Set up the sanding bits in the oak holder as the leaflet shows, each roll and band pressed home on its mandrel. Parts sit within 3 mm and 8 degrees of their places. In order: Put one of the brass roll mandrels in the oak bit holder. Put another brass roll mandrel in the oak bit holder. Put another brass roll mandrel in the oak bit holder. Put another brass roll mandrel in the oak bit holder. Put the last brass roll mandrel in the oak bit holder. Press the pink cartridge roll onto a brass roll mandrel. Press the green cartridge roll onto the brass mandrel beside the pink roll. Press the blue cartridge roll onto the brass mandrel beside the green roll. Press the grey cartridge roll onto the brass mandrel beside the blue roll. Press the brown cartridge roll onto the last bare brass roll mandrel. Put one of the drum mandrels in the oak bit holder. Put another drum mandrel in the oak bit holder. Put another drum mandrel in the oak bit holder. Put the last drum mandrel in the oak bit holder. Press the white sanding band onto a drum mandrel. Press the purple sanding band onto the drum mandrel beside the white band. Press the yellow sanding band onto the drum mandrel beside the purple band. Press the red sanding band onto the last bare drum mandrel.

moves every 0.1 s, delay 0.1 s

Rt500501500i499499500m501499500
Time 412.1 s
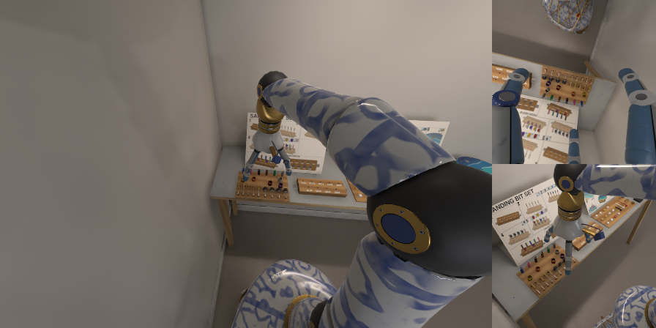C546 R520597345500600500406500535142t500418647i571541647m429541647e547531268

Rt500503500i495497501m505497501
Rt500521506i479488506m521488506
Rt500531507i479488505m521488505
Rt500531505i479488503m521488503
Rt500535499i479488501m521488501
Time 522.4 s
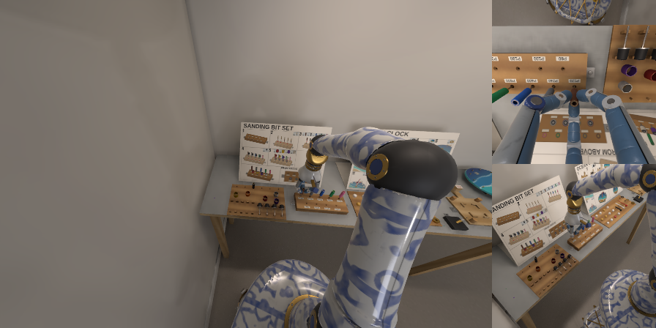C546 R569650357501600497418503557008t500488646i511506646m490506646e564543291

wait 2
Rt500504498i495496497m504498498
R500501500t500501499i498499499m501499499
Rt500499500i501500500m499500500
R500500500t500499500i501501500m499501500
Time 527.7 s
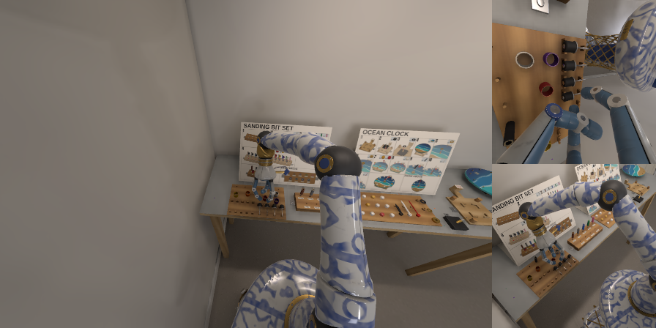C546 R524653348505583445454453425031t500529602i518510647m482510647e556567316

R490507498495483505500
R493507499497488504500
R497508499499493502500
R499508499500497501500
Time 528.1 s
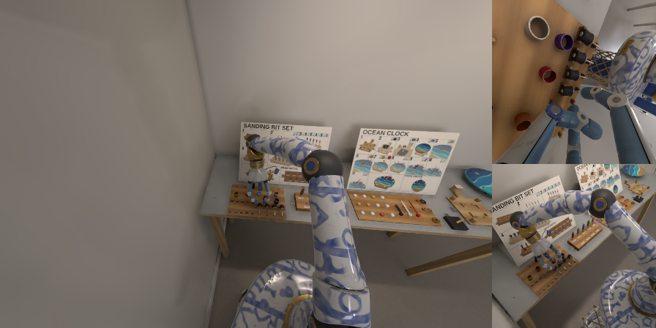C546 R520656347513580441478445420031t500529602i518510647m482510647e552574320

hold
R500502500
hold
hold
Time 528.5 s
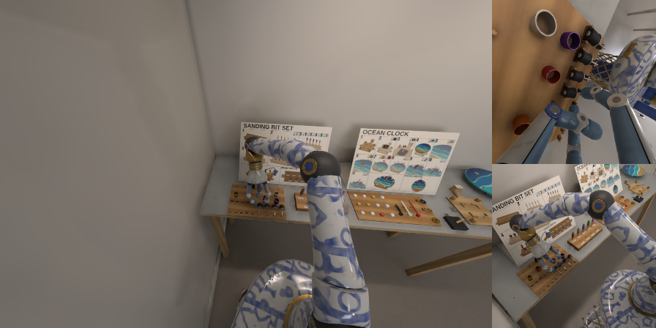C546 R520658347514580442481444419031t500529603i518510647m482510647e551575320

R500504499499500500500
R500509499
R500512499
R500511499
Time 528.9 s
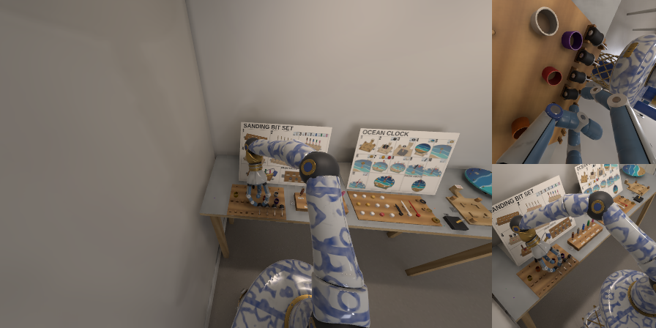C546 R520660346514579441481444420031t500529602i518510647m482510647e551576321

R501509500
R501506500
hold
R500501500
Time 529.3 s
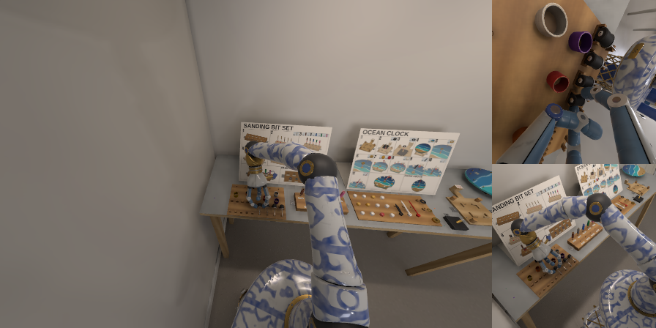C546 R520664346514579441481444420031t500529603i518510647m482510647e551578322

R500500500
hold
hold
Ri495497500m505497500
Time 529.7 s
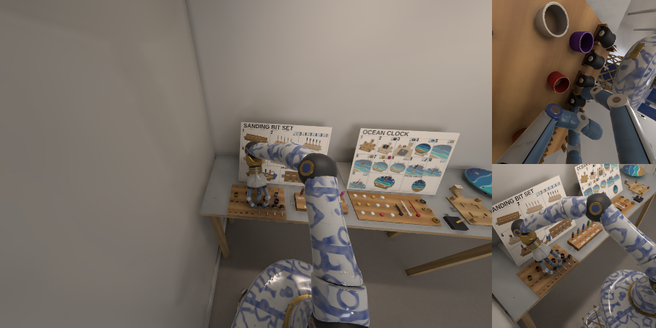C546 R520664346514579441480444420031t500529602i518510647m482510647e551578322

hold
Rm504498500
Ri495497499m504498499
Ri493497498m506498498
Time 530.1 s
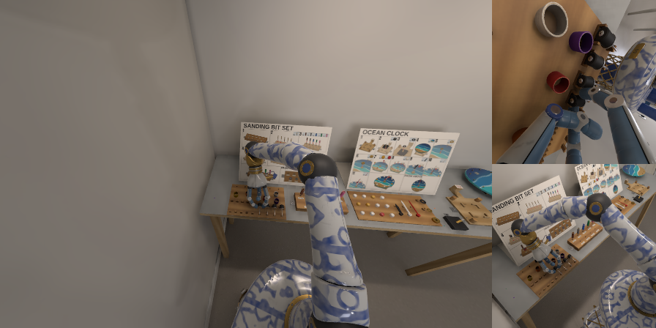C546 R520664346514579441481444420027t500529603i516509648m485508647e551578322

Ri491496496m507497497
Ri489496495m508497496
Ri488496494m510497496
Ri487497493m511498495
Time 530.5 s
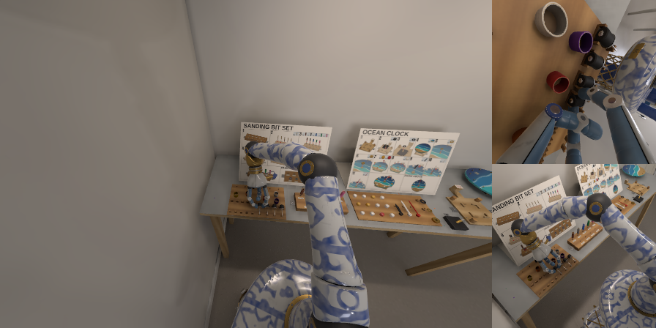C546 R520664346514579441481444420025t500529602i515507647m485507647e551578322

hold
hold
R500496500
R500492500
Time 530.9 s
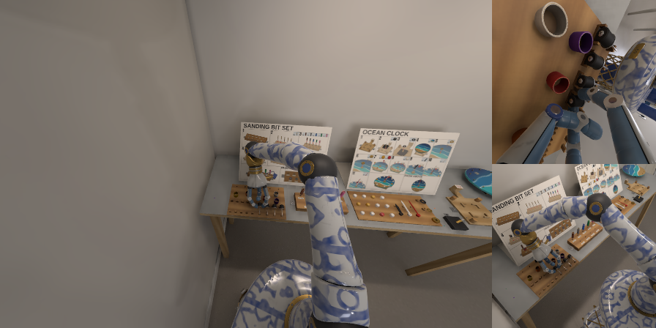C546 R520664346514579441481444420025t500529602i514507646m485507647e551578322

R500493500
hold
hold
hold
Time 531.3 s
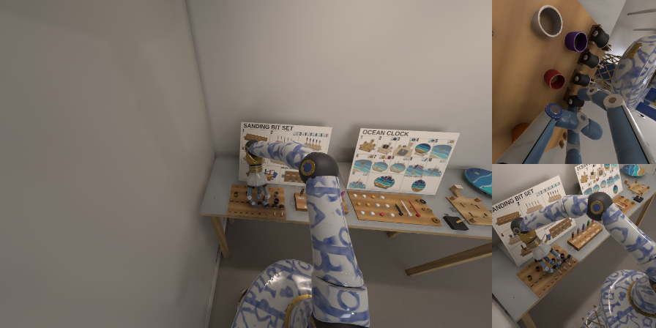C546 R520662346514580441481444420024t500529603i514506646m485507647e551577321

R500495500
R501490500501500500500
R506487499504502498500
R512486498508504495500
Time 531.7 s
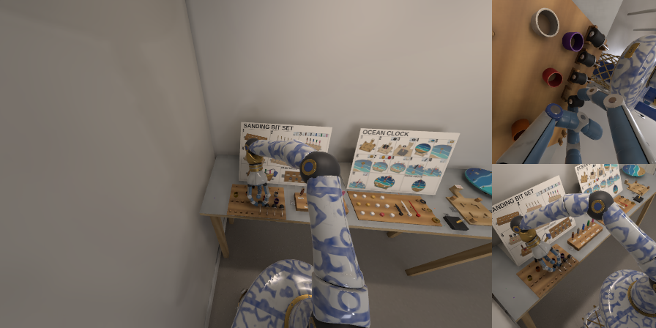C546 R520659346514580442480445419024t500529602i514506646m485507647e551576321

R519486498513506492500
R525486498516508490500
R534485497519510489500
R541484497521511487500
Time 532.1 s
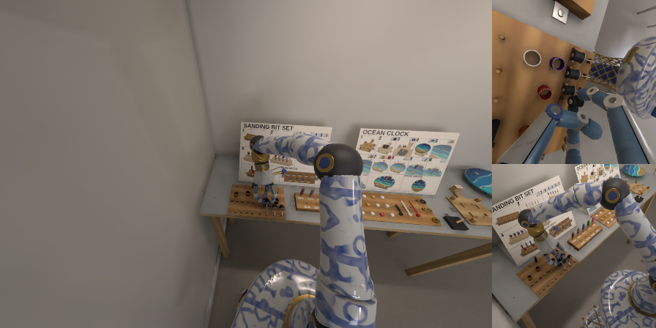C546 R530654346519588457466465413024t500529603i514506646m485507647e555563313

R548484497522512486500
R551486497522511487500
R555487497522511487500
R557488496522511487500
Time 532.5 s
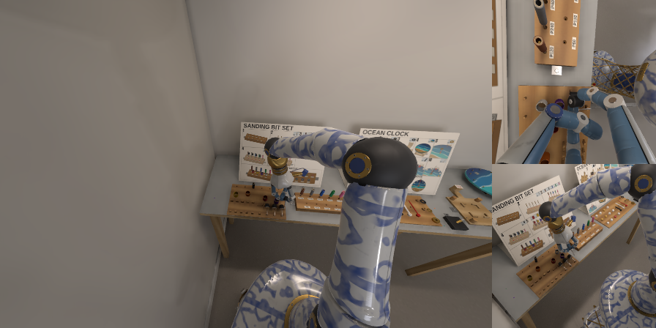C546 R551648346531594483448501414024t500529602i514506646m485507647e558546296

R557490496521511486500
R557491497521511486500
R556493497521511486500
R555494497522511486500
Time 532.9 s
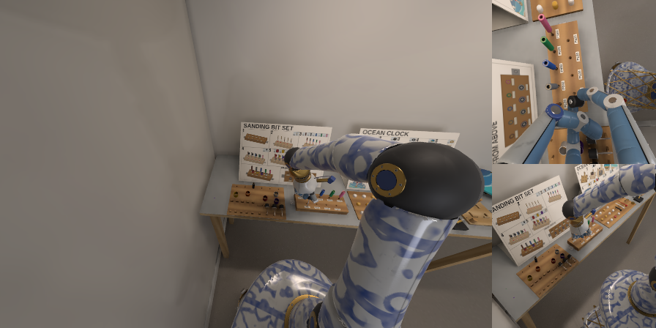C546 R575644345547588505439536430024t500529603i514506646m485507647e557537282

R552497497522511486500
R547499498522512486500
R539502499521511486500
R531504499520510487500
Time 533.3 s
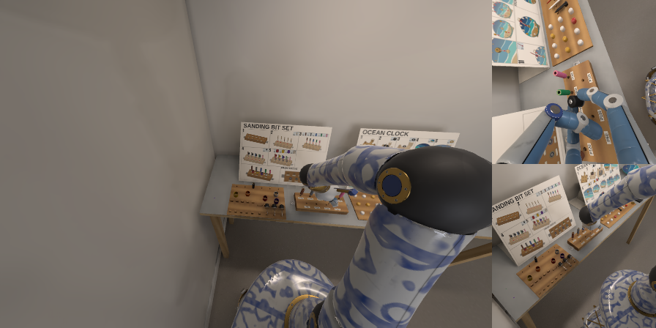C546 R597643344564574521439566457024t500529602i514506646m485507647e557535277

R522506500517508489500
R516507501513506492500
R509509501507503495500
R504509500503501497500
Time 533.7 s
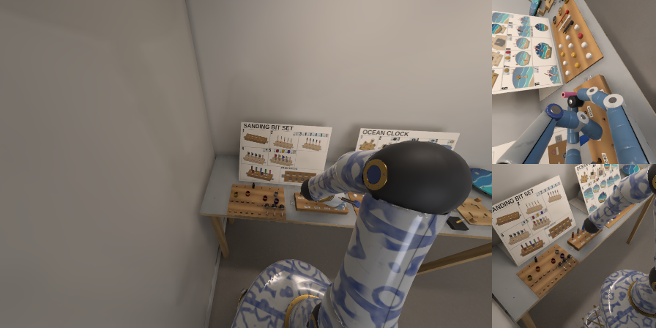C546 R606645344576559528445581479024t500529602i514506646m485507647e557538284

R501506500
hold
hold
hold
R499500500501500500500
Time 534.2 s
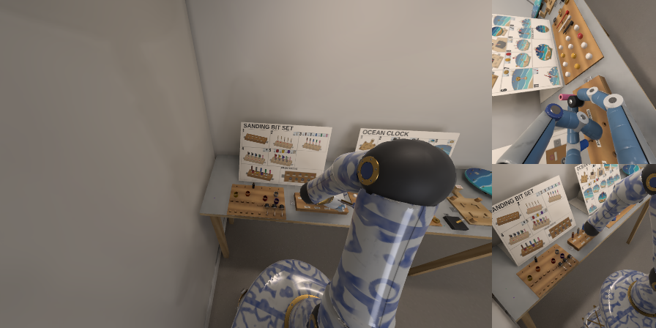C546 R606647344577558529446582480024t500529603i514506646m485507647e557539287

R499502500502500502500
R500504499504500504500
R500505499504500504500
R500505499
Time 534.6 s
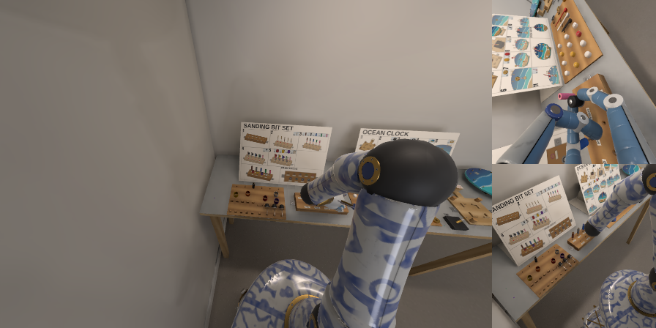C546 R606648344575559530444581482024t500529602i514506646m485507647e558539286

R500505500501500501500
R500505500
R500505500
R500506500
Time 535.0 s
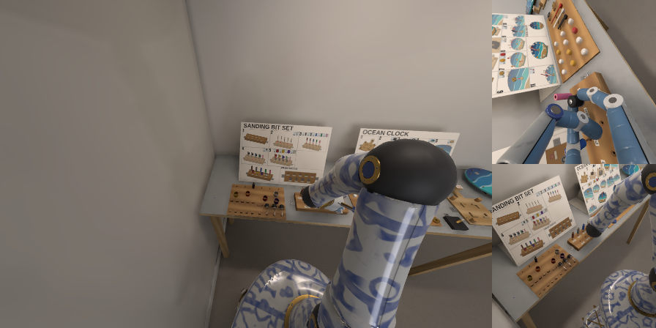C546 R606650344574560532442580484024t500529603i514506646m485507647e558540288

R500506500
R500506500
R500505500
R500505500
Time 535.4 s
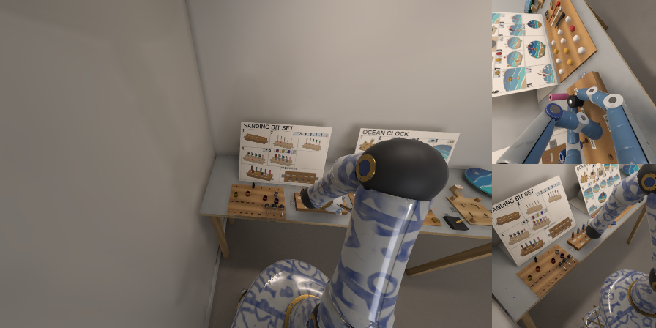C546 R606653344574560532442580484024t500529602i514506646m485507647e559541290

R500505500
R500505500
hold
hold
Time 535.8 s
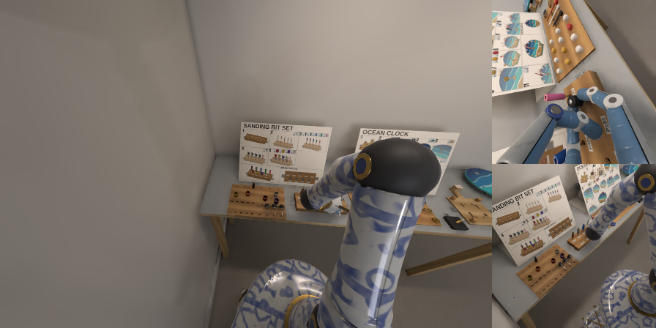C546 R606655344574560532442580484024t500529602i514506646m485507647e559543292

hold
Ri506503500m496502500
Ri507504499m493504500
Rm492504500
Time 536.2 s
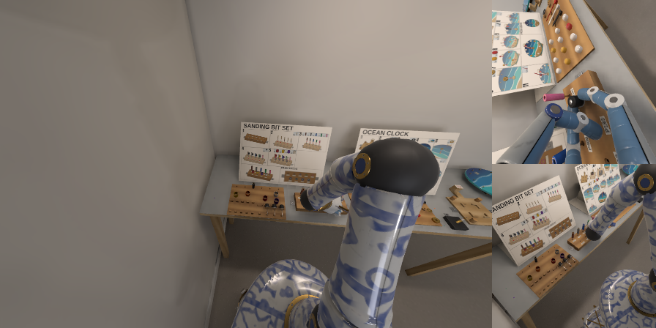C546 R606655344574560532442580484027t500529603i516507645m483508647e559543292

Ri505503500m495503500
Ri500501501m501501500
Ri498501502m504500500
hold
